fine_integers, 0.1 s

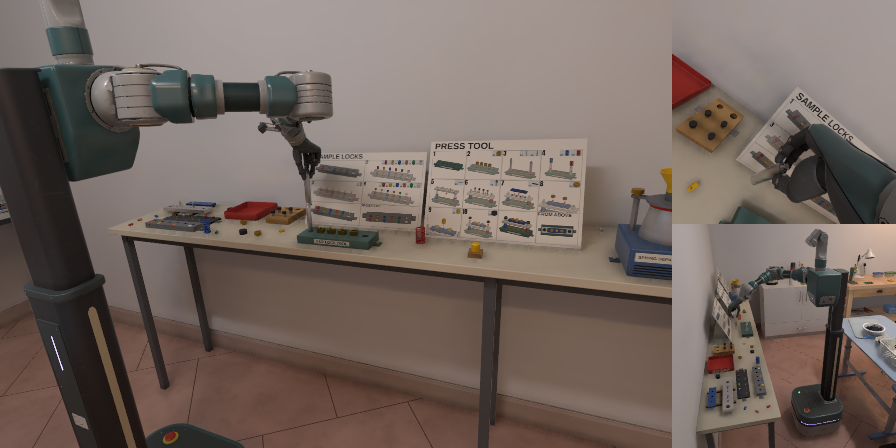R 622 -197 193, 1 -1 -100, 100 0 1, 11, tips 15 34 124, 23 60 125, 5 59 125, -10 43 56, -22 42 51. Base. Camera -545 -879 457, 85 43 -31, 42 -90 -8
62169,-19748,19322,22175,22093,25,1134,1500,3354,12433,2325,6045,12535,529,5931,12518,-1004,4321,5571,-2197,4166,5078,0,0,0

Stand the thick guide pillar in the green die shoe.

58512,-25495,19555,22189,22139,-56,25,1703,5284,11664,2154,4973,12142,520,5061,12082,-1016,4348,5557,-2160,4165,5073,0,11,0
